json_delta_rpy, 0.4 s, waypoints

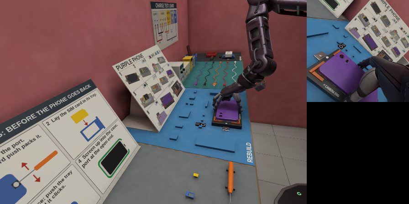R 254 -457 831, 0 -2 -100, 49 -87 1, 81, tips 12 -9 104, 20 88 105, 5 88 105, -8 34 55, -18 32 49. Base. Camera 828 -134 1201, -49 -75 -45, -79 60 -12

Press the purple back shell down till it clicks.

{"arm": {"position": {"x": 0.0, "y": 0.0, "z": 16.0}, "thumb": {"thumb_x": 0.1, "thumb_y": -0.9, "thumb_z": -0.2}, "index": {"index_x": -0.1, "index_y": -0.2, "index_z": -0.4}, "middle": {"middle_x": -0.1, "middle_y": 0.1, "middle_z": -0.1}, "ring": {"ring_x": 0.0, "ring_y": -1.0, "ring_z": 1.0}, "little": {"little_x": 0.3, "little_y": 0.0, "little_z": 0.2}}, "base": {"forward": 0.3, "left": 0.0, "turn_left": 0.0}}
